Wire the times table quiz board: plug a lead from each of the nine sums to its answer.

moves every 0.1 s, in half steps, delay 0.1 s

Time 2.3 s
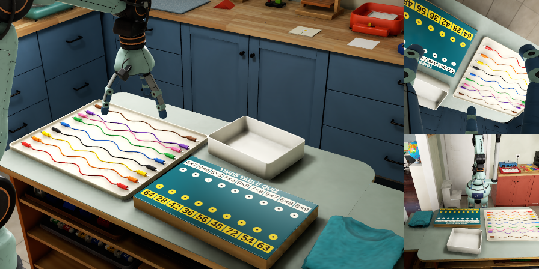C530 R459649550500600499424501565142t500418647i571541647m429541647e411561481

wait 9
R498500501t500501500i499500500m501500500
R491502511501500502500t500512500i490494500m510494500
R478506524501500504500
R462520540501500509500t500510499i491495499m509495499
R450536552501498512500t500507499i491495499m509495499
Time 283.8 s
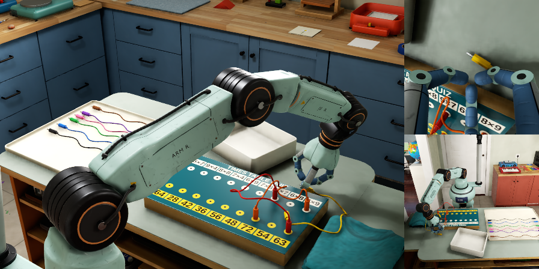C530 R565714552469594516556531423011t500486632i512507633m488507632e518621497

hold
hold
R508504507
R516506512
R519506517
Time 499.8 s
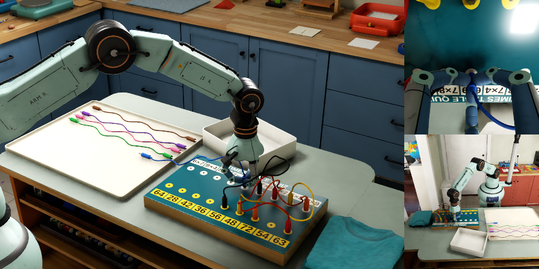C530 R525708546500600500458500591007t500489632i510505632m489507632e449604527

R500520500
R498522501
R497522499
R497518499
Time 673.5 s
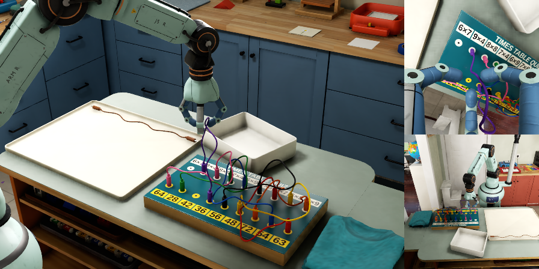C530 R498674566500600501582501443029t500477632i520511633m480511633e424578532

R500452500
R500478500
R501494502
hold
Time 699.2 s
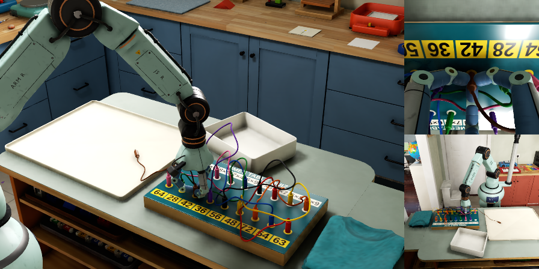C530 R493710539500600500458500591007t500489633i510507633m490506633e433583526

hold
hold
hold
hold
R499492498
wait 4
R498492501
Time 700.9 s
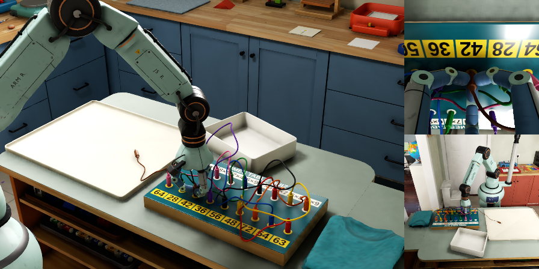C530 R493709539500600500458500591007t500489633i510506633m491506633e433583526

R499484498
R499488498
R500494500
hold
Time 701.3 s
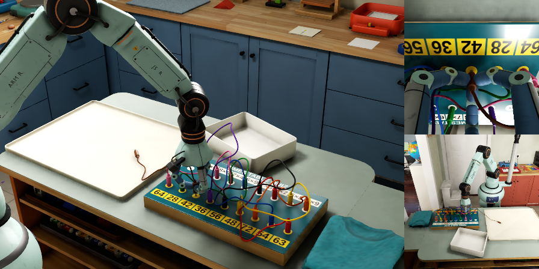C530 R493706539500600500458500591007t500489633i510507633m491506633e432581525

hold
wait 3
R500504500
hold
R500502500
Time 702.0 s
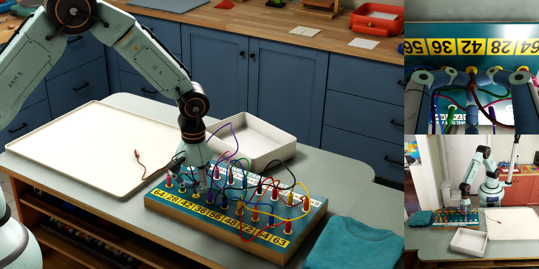C530 R493707539500600500458500591007t500489633i510507633m491506633e432581526

hold
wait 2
R500502500
R500506500
R500512500
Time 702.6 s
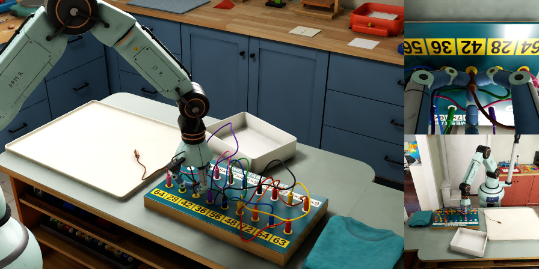C530 R493707539500600500458500591007t500489633i510507633m491506633e432582526

R500514500
R500516500
R499516498
R499518498
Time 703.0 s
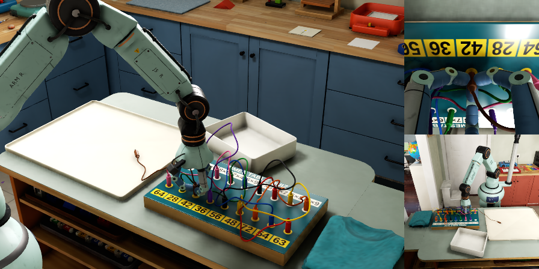C530 R493708539501600500458500591007t500489633i510507633m491506633e433582526

R500522500
R500520500
R499520498
hold
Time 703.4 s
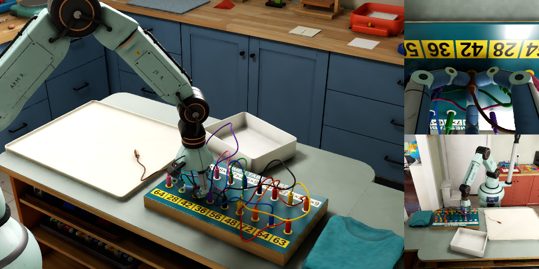C530 R493710539501600500458500591007t500489632i510507632m490506633e434583526

hold
R498512501
R498504501
R498500501
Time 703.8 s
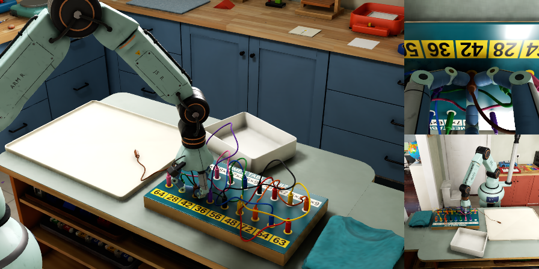C530 R493710539501600500458500591007t500488632i510507632m490506633e433583526

R498498501
hold
hold
R500496500
hold
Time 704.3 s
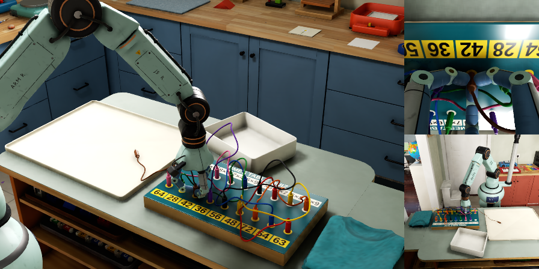C530 R493710539500600500458500591007t500488633i510507632m490506633e433583526

hold
R500496500
R500494500
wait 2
R498500501t500519485i477486476m523486476
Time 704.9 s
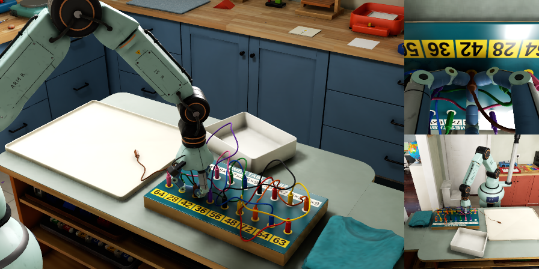C530 R493709539500600500458500591007t500489633i510507633m491506633e433583526

R498504501t500510491i486491487m513491487
Rt500497498i501500497m499500497
Rt500493500i507503500m493503500
Rt500492501i508504501m492504501
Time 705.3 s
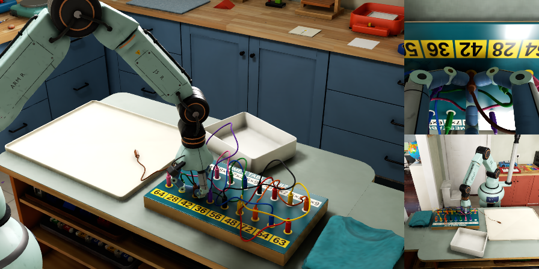C530 R493710539500600500458500591009t500486632i511507631m490506631e433583526

Rt500494501m492504501
Rt500498501i502501501m494503501
hold
R500492500t500501500
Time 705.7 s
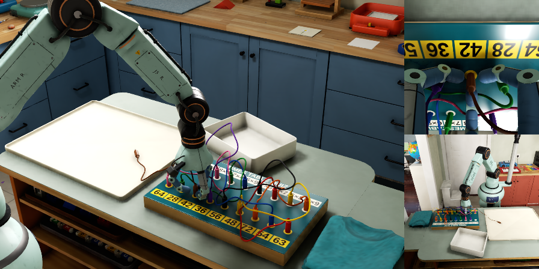C530 R493710539500600500458500591024t500480633i517510633m482510632e433583526

R500480500
R500464500m500500501
R500450500m501499501
R500432500m502499500
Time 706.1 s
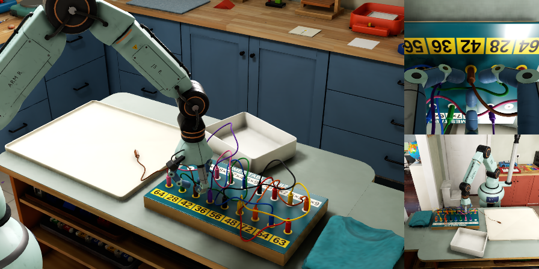C530 R493704539501600500458500591024t500481633i517510633m481511633e431581525

R500424500
R500418500m502499500
R500420500501500502500m501499500
R500436500
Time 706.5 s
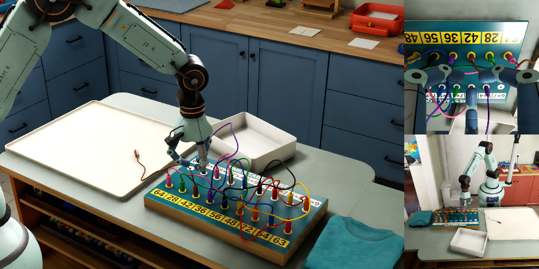C530 R493687539501600500458500591023t500481633i517510633m483510633e423574523

R498458501
R500478500
hold
hold
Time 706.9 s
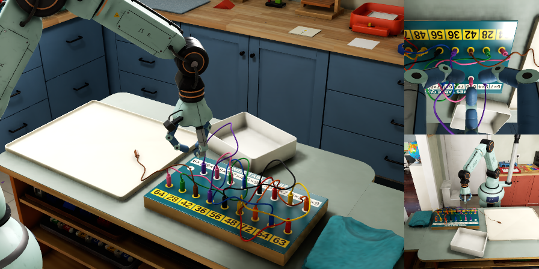C530 R493678539500600500458500591023t500481633i517510633m483509633e419571522

hold
R491498505502510499500t500499500m500501500
R482492512503524501500
R468484520506542503500
R456482528508558507500
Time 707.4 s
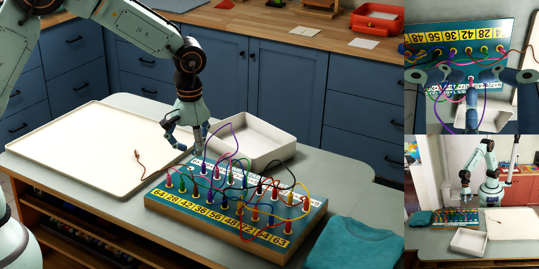C530 R491678540500600501466499594023t500480633i517510633m483510633e417570522

R446484538509574509500
R443490549511584512500
R447500558512590514500
R453510564511590517500
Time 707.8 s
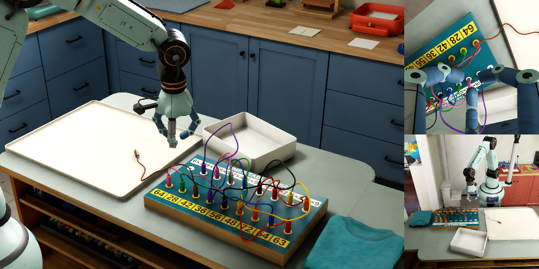C530 R480674549497600509519492598024t500480633i517510633m483510633e410566521

R454518570510590519500
R455522572510592522500
R458526573509592525500
R459528572510590527500
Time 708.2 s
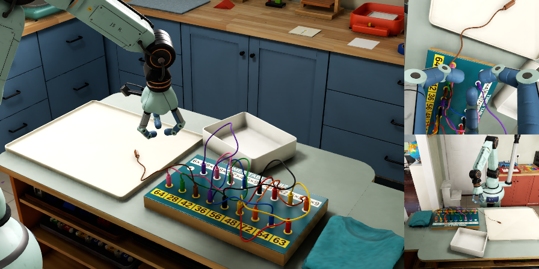C530 R469678564494598519578493562024t500480633i517510633m483510633e407565524

R463534570509588529500
R465538569508588532500
R469542569506588533500
R468546567506588536500
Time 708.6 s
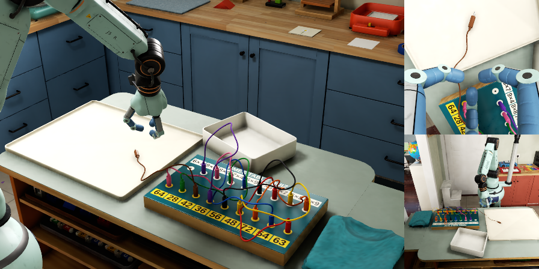C530 R459686583489594531599514491024t500480633i517510633m483510633e410569531

R468548567505584538500
R470548566503582539500
R471550564503580539500
R474550557504572537500
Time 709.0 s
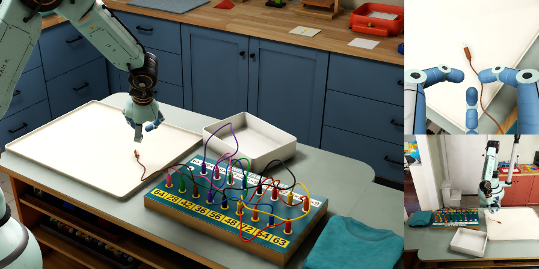C530 R453695596486591540572537442024t500480633i517510633m483510633e413573537

R480554543502554529500
R486558533501538522500
R493556520500522513500
R498546508500510504500
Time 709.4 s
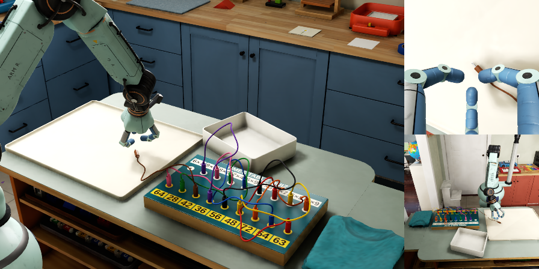C530 R448707606484587546531549419024t500480633i517510633m483510633e418581545

R500534500
R500522500502500499500
R500510500
hold
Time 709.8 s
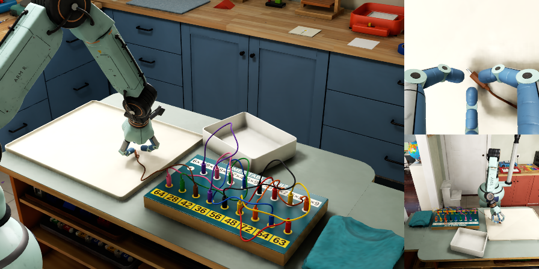C530 R448715607485587548527550418024t500480633i517510633m483510633e422586548

hold
R499502498500502500500
R500506496500504500500
R498508492500506500500
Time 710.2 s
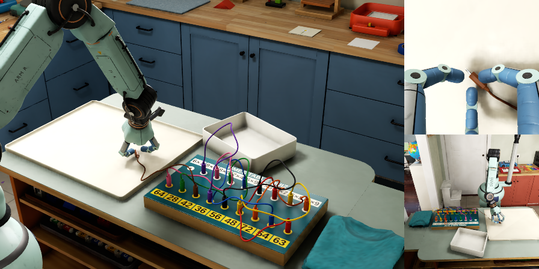C530 R448716607485587548526550418024t500480633i517510633m483510633e422586548

R498508492
R498508496500502500500
R500510500
R500510500
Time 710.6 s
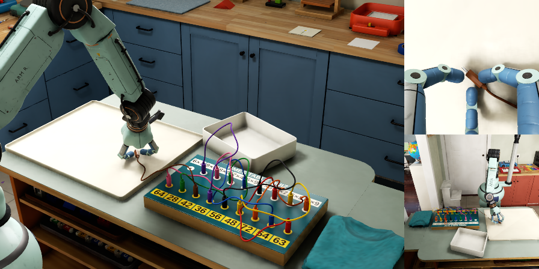C530 R447718606486586548524550417024t500480633i517510633m483510633e422587548

R500508500
R500506500
R500506500
R500500500m499500500
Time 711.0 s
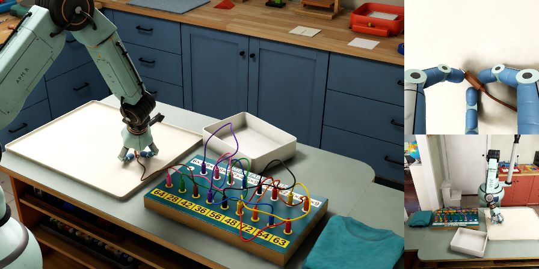C530 R447719606486586548524550417023t500480633i517510633m483510633e423587549

Ri501501500
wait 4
Rt500504500i497498500m503499500
R500502500t500503498i497498498m503499498
Rt500506496i492496495m508496495
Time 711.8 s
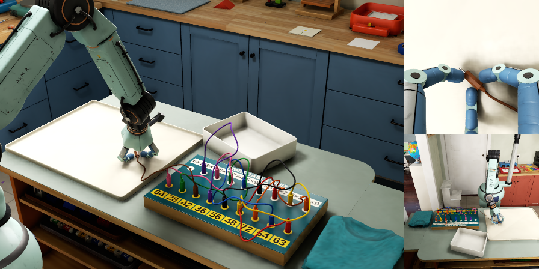C530 R447719606486586548524550417023t500481633i517510633m483510633e423587549

Rt500509495i488493492m512493492
Rt500499501i500500501m500500501
Rt500500501i495499498m504499498
Rt500502499i490497494m510496494
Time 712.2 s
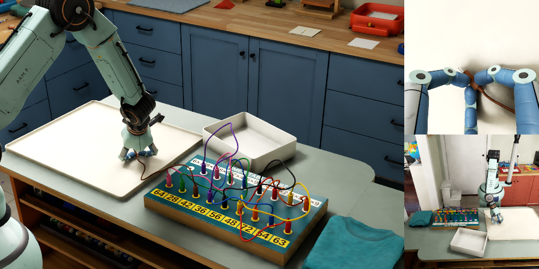C530 R447719606486586548524550417011t500488629i513506630m487506630e423587549

Rt500507496i489495492m511495492
Rt500506497
Rt500503499i488496492m512496492
R500496500t500500501
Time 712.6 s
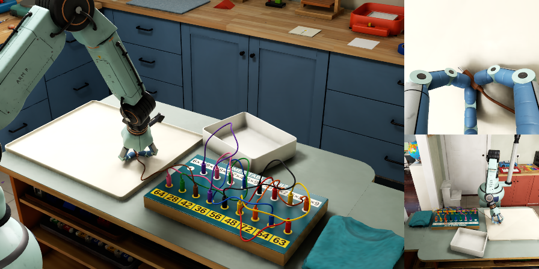C530 R447719606486586548524550417009t500490627i513505631m487505630e423587549

R500492500t500499502i487496491
R500488500
R500484500i488498492m512498492
R500482500
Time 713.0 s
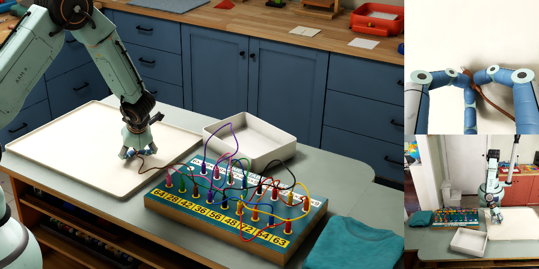C530 R447718606486586548524550417009t500490628i513504631m487504630e422586548

R500486500t500500501i489499493m511499493
R500492500t500498502i491500495m509500495
Rt500496502i493501496m507501496
hold
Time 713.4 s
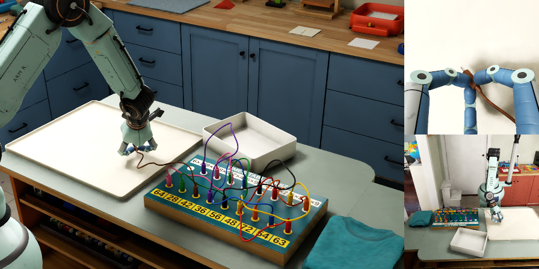C530 R447715606486587548524550417010t500489629i513504631m487505631e421584547

Ri494501496
Rt500502498i494498496m506498496
Rt500504498i493498496m507497496
hold
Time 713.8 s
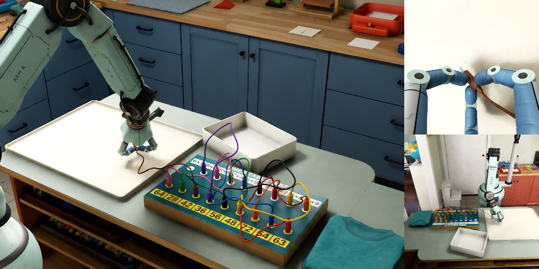C530 R447715606486586548524550417012t500486630i512506630m488506630e421584547

Ri492498495m508497495
hold
Ri491497494m509498494
hold
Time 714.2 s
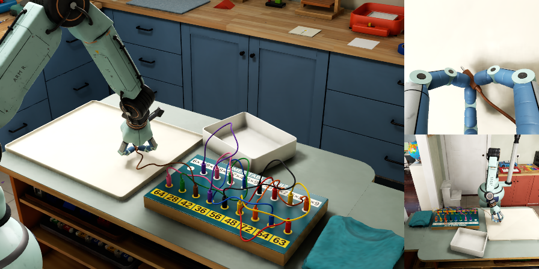C530 R447715606486586548524550417009t500489629i513505630m487505630e421584547

hold
R500492500497498499500
R502482499494496497500
R505470497485490494500i490497493m510498493
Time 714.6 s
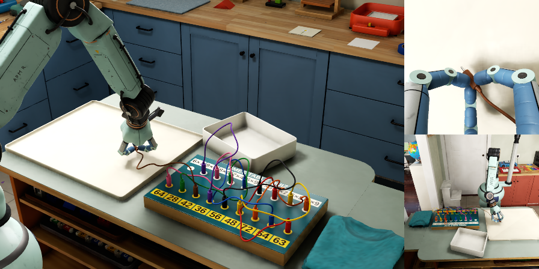C530 R447714606486587548524549417009t500489629i512505630m488505630e420584547

R507458496478484489500
R511448492471480484500i489497493m511497493
R517444486464476481500
R528444476460472476500
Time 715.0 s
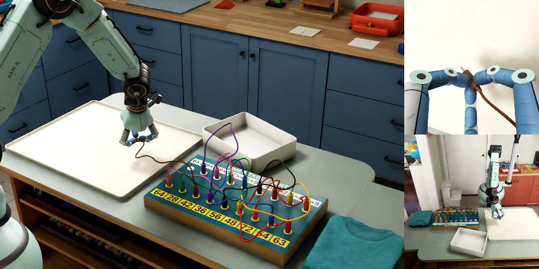C530 R449705604489594532537534414009t500489629i512505630m488505630e415579545

R536450467455470472500m511498492
R549462455449466464500i489498492
R556478447446464459500
R560498443445466457500t500500501
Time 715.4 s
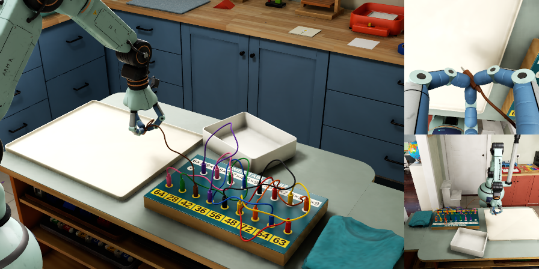C530 R458695596508600499560495420009t500489629i512505630m488506630e409575545

R561516440444468455500
R563526443450474459500
R561530449461480466500
R561528453474486478500
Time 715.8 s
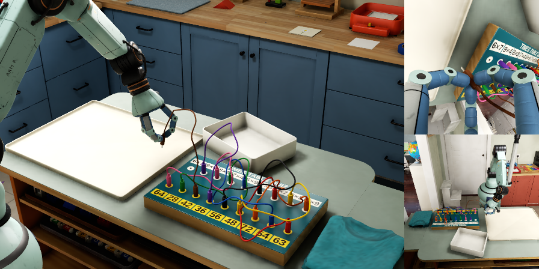C530 R472696583541585469566448446010t500488629i512505630m488506630e409580552

R556524461487494489500
R550520466i489499492
R541514475497498499500
R527508483
